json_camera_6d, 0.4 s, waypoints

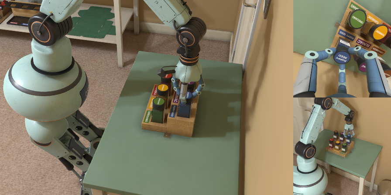R 135 -6 1184, 1 74 67, 30 -64 71, 37, tips 0 -26 145, 22 13 145, -25 14 145. Base. Camera 954, 0 -74 -67
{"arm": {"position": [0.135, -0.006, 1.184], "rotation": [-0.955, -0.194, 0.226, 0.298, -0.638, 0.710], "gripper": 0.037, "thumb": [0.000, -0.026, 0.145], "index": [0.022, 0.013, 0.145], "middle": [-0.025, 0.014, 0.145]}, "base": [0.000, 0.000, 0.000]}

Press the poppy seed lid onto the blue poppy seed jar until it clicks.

{"arm": {"position": [0.135, -0.007, 1.182], "rotation": [-0.957, -0.197, 0.213, 0.290, -0.641, 0.710], "gripper": 0.039, "thumb": [0.000, -0.028, 0.145], "index": [0.024, 0.014, 0.145], "middle": [-0.026, 0.015, 0.145]}, "base": [0.000, 0.000, 0.000]}
